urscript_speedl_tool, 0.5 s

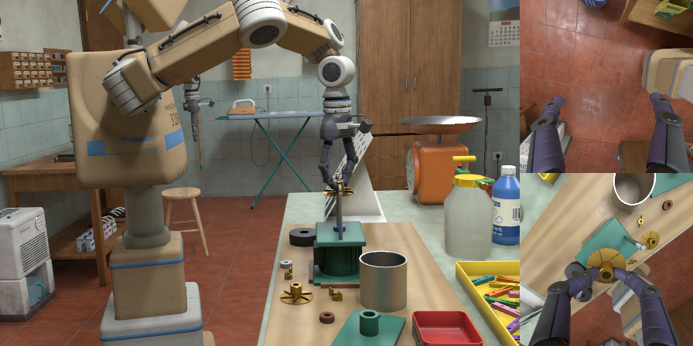R 161 243 1115, 0 100 0, -78 0 -63, 18, tips 0 -17 146, 0 17 147. L -270 239 2062, 0 100 0, 15 0 -99, 126, tips 0 75 146, 0 -74 147. Base. Camera 470, -1 19 98, 100 5 0

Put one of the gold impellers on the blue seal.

speedl(in_tool([0.001, 0.000, 0.063, 0.00, 0.00, 0.00]), a=5) # right
rq_move(250) # right
set_thumb([0.000, 0.000, 0.000]) # right
set_index([0.000, 0.000, 0.000]) # right
speedl(in_tool([0.000, 0.000, 0.000, 0.00, 0.00, 0.00]), a=5) # left
rq_move(0) # left
set_thumb([0.000, 0.000, 0.000]) # left
set_index([0.000, 0.000, 0.000]) # left
set_base([0.000, 0.000, 0.000])
